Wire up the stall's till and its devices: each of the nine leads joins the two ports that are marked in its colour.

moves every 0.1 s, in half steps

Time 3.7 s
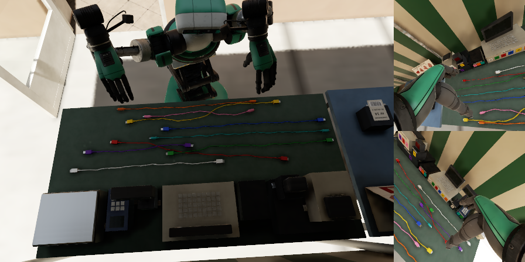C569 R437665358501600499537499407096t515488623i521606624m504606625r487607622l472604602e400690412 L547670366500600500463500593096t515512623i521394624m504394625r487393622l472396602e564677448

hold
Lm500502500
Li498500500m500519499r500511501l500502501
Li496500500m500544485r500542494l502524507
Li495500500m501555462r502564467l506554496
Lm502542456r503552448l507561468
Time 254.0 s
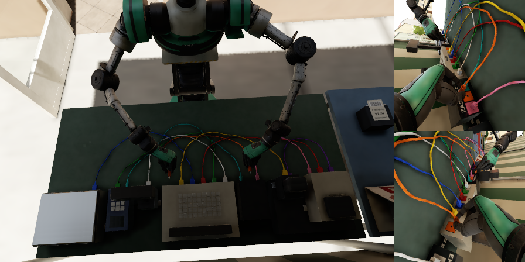C569 R466754302504576435600500506002t515534624i516558626m507544565r490542557l478542552e393720398 L555754308502578437600500503003t515466624i516443626m507455564r490458557l479459552e603690412

R496546475504502499500i501491497 L508548471506498501500
R500540474506500501500r500500499 L505542471
R503526478 L501528472503498500500
R505512484 L498516481
R505506491500502500500 L497506487
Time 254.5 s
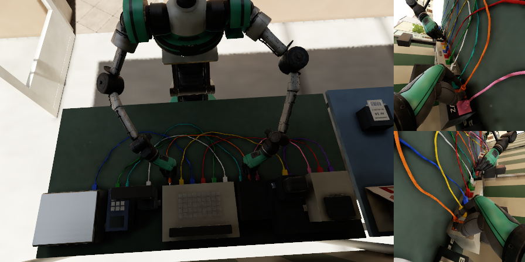C569 R467762296503578437600500505002t516534624i516558626m507545563r490543556l478541551e398721395 L556763301502580440600500504002t515466624i516443626m507455563r490457556l478458551e597696405

hold
hold
L498500501
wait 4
L498498501
hold
hold
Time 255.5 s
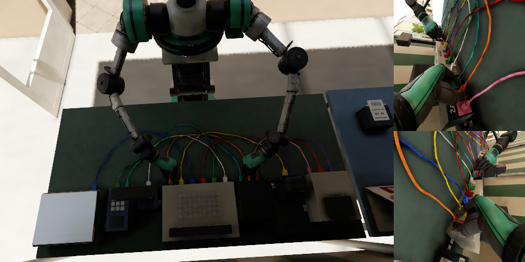C569 R467762296503578437600500504002t516534624i516558626m507545563r490543556l478541551e399721394 L556763300502580440600500504002t515466624i516443626m507455563r490457556l478458551e596696404

hold
R499500496497500500500t500509497 L502500499
R499502493494500499500 L500502497
R502502493 L499502496
R503502495 L498502494
R503502495 L498502494
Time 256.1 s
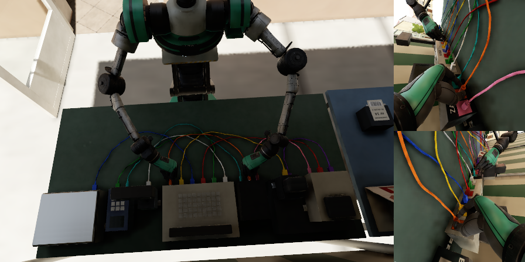C569 R467763294503576435600500504002t515534624i516558626m507545563r490543556l478541551e400722394 L556764299502580440600500504002t515466624i516443626m507455563r490457556l478458551e595697404

R502502493 L499502496
R499500493 L502500493
R498498491t501510497i502490496 L504498492t501489497i502511497m500500499r500500499
R498498491t500512497i502488496 L503500490t501487496i502513496
R498498491t500514496i502486495 Lt501485495i502515495
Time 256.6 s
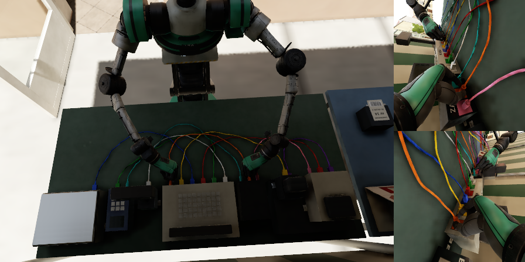C569 R467763294503576436600500505002t516535624i516558626m507545563r490543556l478541551e401722393 L556764299502580440600500504002t517466624i516443626m507455563r490457556l478458551e594697403

Rt500516495i502485495 L502500493t501484494i503517493
Rt500517494i503482493 Lt501482493i503519492
Rt501518493i504480492 Lt501481493i504520492
R497500492
Rt500518493
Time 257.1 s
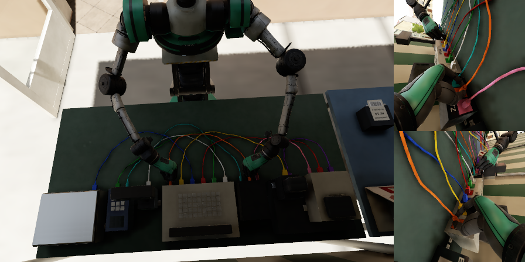C569 R467763293503576436600500504001t517536624i520558626m507545563r490543556l478541551e401722393 L556764298503580440600500504001t517465624i523444626m507455562r490457556l478458551e594697403

R499500496
hold
hold
R499498493 L495498494t502481493i495520491
R500496490 L495496491
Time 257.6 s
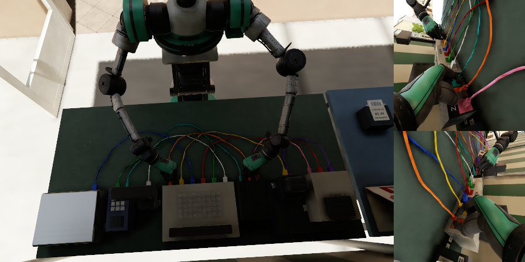C569 R467762293503576436600500504000t517536623i521558626m507545563r490543556l478541551e401722393 L556763298503580440600500505001t518466624i524444626m507455562r490457556l478458551e594697402

R499498488t501517494i499479491 L494498489500500500500
R500504487 L499504488t503481493
R501508489 L499508488
Rt503518493i490481491
L500502490
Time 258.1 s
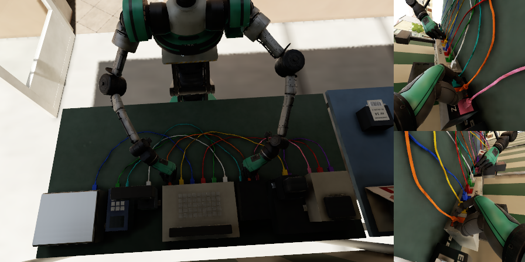C569 R466763292503576435600500504000t515535624i528554626m507545563r490543556l478541551e402721392 L556764297503580440600500505001t520466624i524444626m507455562r490457556l478458551e593698402

R504502492t506519493 L500500490
Ri497481491
hold
hold
R498500491t506519492 Lt502481492i496521490
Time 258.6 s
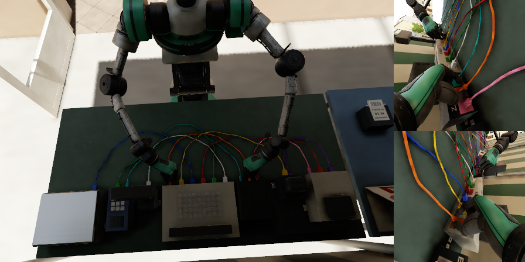C569 R467763292503577436600500505001t517535624i522556626m507545563r490543556l478541551e402721392 L556763297503580440600500505001t520466624i524444626m507455562r490457556l478458551e593698401

hold
hold
Li500520492
Rt506519493 L505500491
hold
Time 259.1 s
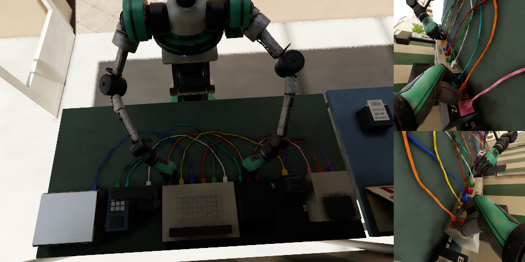C569 R467763292503577436600500505001t517535623i522557626m507545563r490543556l478541551e402721392 L555764297502580440600500504000t521464623i516442626m507455562r490457556l478458551e593698401

Lt500483494i504520492
R498500494 L505500493
Rt507520493i498480491 L502500496
R498500497 L500502500t498483494i501521491e503490500
R497500500 L498502501e503490500
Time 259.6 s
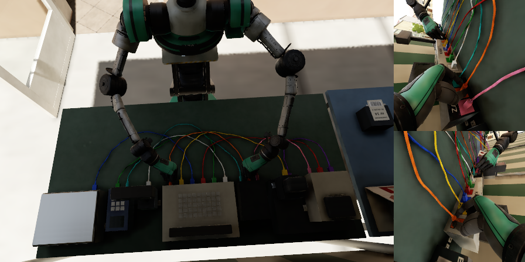C569 R467763292503577436600500505001t518535624i521557626m507545563r490543556l478541551e402721392 L556763297503580440600500505001t521465623i521443626m507455562r490457556l478458551e593697401

L498500501t498484494e503494500
Lt498489497i496514495e500502500
Lt497492498i495511496
Lt498492498
R499500498 Lt498490497
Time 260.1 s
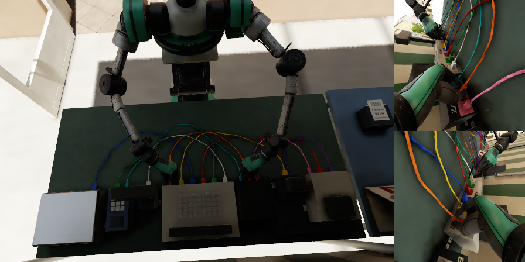C569 R467763292503576436600500505001t518535624i521557626m507545563r490543556l478541551e402721393 L555764297503580440600500505002t519466624i516443626m507455562r490457556l478458551e594696402

Lt499487496i502512496
Rt503510497i498488496 Lt499494498i501506498
Rt500501500i500500501 Lt500501500i500501500
Rt500499500i500501500 Li500499500
Rt500499500i501501500 Lt500502500i500499500
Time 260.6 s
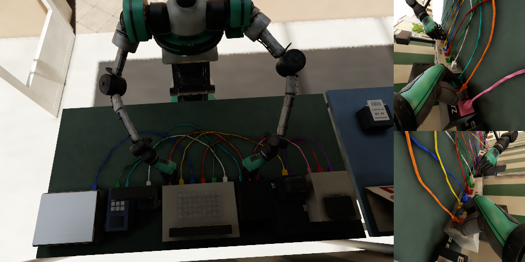C569 R467763292503576435600500504004t518533624i521559627m507545563r490543556l478541551e401721393 L555764297503580440600500505004t520467624i516442626m507455562r490457556l478458551e594696402

Rt501498500i501501499 Lt500502500i500498499
Rt501497499i501502499 Lt500503500i500497500
Rt499494500i499507499m500499504r500499502l500499501 Lt498506500i499492499m500501504r500501504l501502502
Rt498496500i497507499m500500506r500498506l501498505 Lt497504500i499493500l501503503
Rt497498501i495504500m500500506r500499505l500499504 Lt496501500m500501508r500502507l500502505
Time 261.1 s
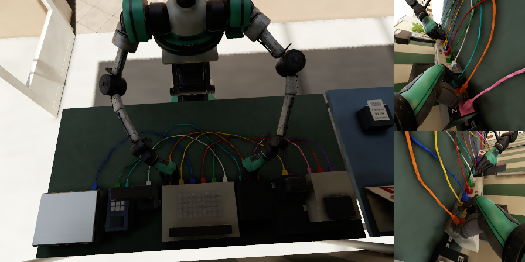C569 R467763292503576435600500504012t517528624i519566625m507545568r490541560l478540554e401721393 L555764297503580440600500505012t517473624i515435626m507456566r490458559l479461553e594696401

Rm499500506r500499503l500499503 Li500499500m499500505r500500504
Rt499500500i497499500m499499505r500500502l500500502 Lr500499503l500500503
R498500501m500499504r500500502 Lm500500502r500500502
Rr500500502l501500502 Lm500500502r500500502l501500502
R497500500m500500501r500500502 L503498500m500500502
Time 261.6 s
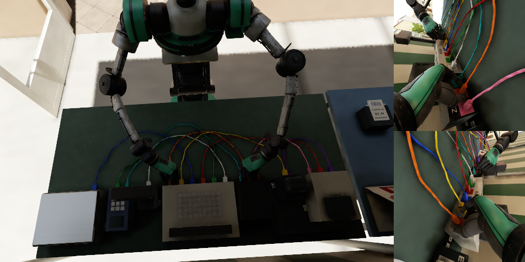C569 R467763292503576435600500504011t515528624i515566625m507543574r490541563l478540557e401721393 L555764297503580440600500505011t515472624i515434625m506456571r490458564l479461558e594696401

R498500501r500500502l500500502 L502500503m500500502r500501501l501500502
R499500508r500500502l500500502 L502502509m500500502r500501501
R500504516 L498504514m500500502l500500501
R499506521r500499501 L499506518r500501501
R499506521 L498506520
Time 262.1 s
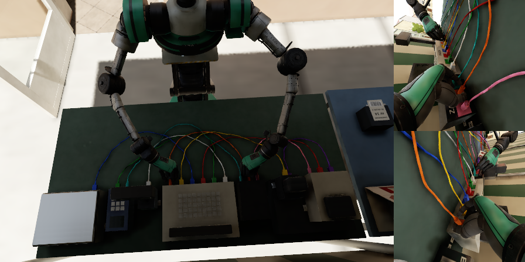C569 R466764294503576435600500504011t515528624i515566625m506544574r490541566l478539559e400722394 L555764299503580440600500505011t515472624i515434625m506457574r490459566l479461559e595696403

R499506518 L498506517
R499502511 L499504511
R498502504 L499502506
hold
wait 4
R500498503
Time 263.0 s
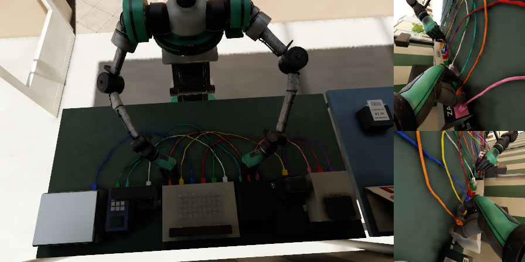C569 R466764297503576435600500504011t515528624i515566625m506544574r490540566l478539559e398722396 L555765302503580440600500505011t515472624i515434625m506457574r490460566l479461560e597696405

hold
hold
hold
R500500500t500505500i500495500 L500500500t500496500i500505500
R502502499
Ri500495500 L497502500i500505500
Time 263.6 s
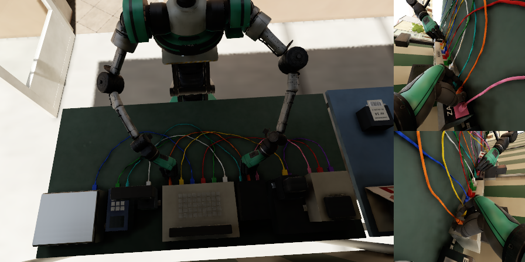C569 R466764297503576435600500504008t516530624i515564626m506544574r490540566l478539559e398723396 L555765302503580440600500505008t515470624i515436626m506457574r490460566l479461560e597697405

R503502500t499504500i500494500 Lt500497500i501506500
Rt499504500 Lt500497500i501505500
Rt500504500i501494500 Lt500497500i501506500
R498500501t500505500i501494500 Lt499496500i500506500
R500500500t500505500i501494500 Lt499498500i500503500
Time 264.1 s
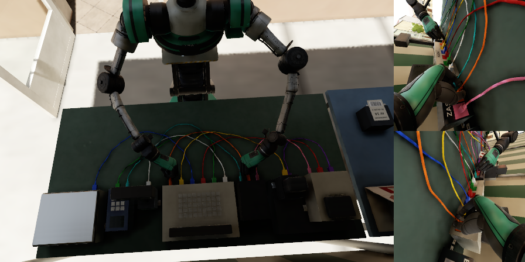C569 R466765297503576435600500504000t515536625i516556626m506544574r490540566l478539559e398723396 L555766302503580440600500505001t516466624i516444626m506456574r490460566l479461560e597697405

R499498496t501504499i501495498 L503498495t500497499i501505498r500500499
R500496490t501511497i502488496m500500498r500500498l501500498 L507498489t500494498i501507497m500500497r500500497l501500498
R500496487t501514495i502486495m500500497r500500497 L507498487t500492497i500504497
R500496487t500515495i502485495m500500497l501500497 L506498485t500489497i500503498m500500497r500500497l501500497
R500496487m500500497r500500497 Lt500488496i501504497m500500497r500500497
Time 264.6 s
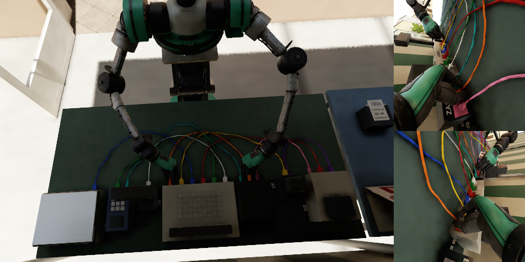C569 R466765297503577436600500505000t516537625i516554626m506544571r490540564l479539557e399722395 L556766301502580441600500504000t516466624i516447625m506456571r490460563l479461557e596697404

Rm500500497r500500497l501500498 Li501507497m500500497l501500497
Rm500500497l501500498 Lt500489496i502509496m500500497r500500497
Rm500500497r500500497l500500498 Lm500500497l500500498
R501496489 Lt499491497i501510496m500500497r500499497l500500498
R504494489m500500497r500501497l500500498 L503498485m500500497l500499498
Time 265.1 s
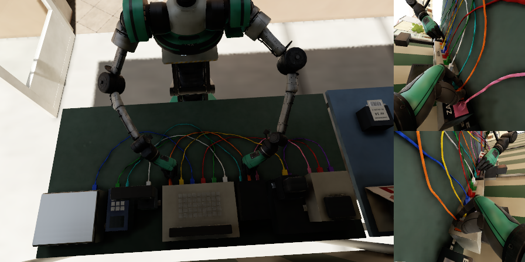C569 R467764297503577436600500505000t516537625i516554626m506544567r490540560l479540554e399722395 L556766301502580441600500504000t517464623i517446625m506456567r490460559l479461554e596697404

R505492491 L505498481
R505494486m500500497r500501498l500501498 L507496477m500499497r500499498l500499499
R501498482 L507498477
R498500481
R497500477m500501499r500501499l500501499 Lt500491498r499499499l500499499
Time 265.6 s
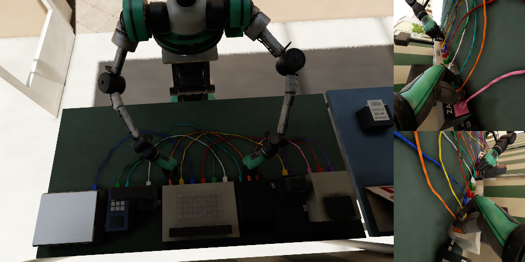C569 R467764296503577436600500505000t517537625i516554626m506544563r490541557l478540552e400722395 L556766300502581441600500504000t516464623i516446625m506455563r490459557l479460552e594698403

R496502475
R496500475 L505498481
R498502481r499501499
hold
L507498479
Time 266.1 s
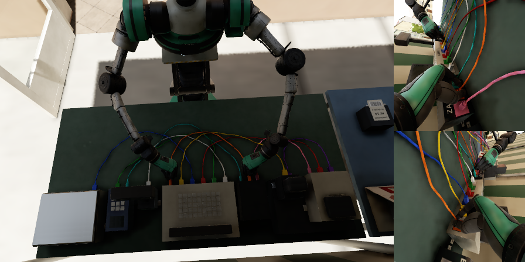C569 R467763295503577436600500505000t517537625i516554626m506545563r490542556l478541551e401722394 L556766300502581441600500504000t517463624i516446625m506455563r490458556l478459551e594698403

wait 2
R497504477
R497504474
R495506471
R495506468
hold
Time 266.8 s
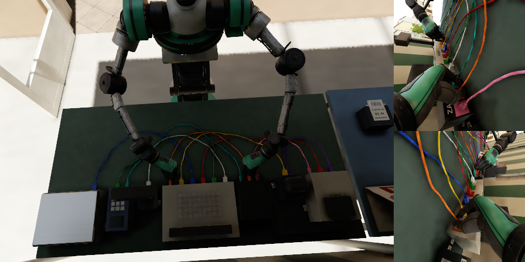C569 R467764295504577436600500505000t518537625i517553626m506545563r490542556l478541551e401722393 L556765300502580441600500504000t517463624i516446625m506455563r490458556l478459551e594698403

hold
hold
R494504477 L506500485
R496502482 L504500489
R497502490 L502500493
R498500494 L502498499
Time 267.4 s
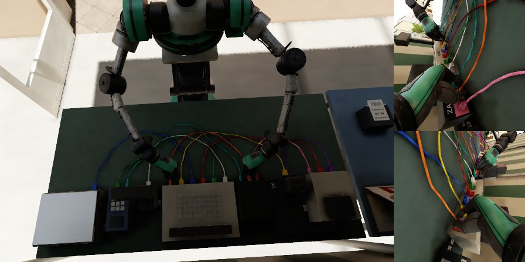C569 R467764295503577436600500505000t518537625i517553626m506545563r490542556l478541551e401722394 L556765300502580440600500504000t517463624i516446625m506455563r490458556l478459551e595698404

R500500500 L501498502
R501498504 L499498506t500491497i502511496r500499499
R501498504
Rt500513496i502488496r500501500 Lt500493498i501509497l500499500
Rt499509497i501491497
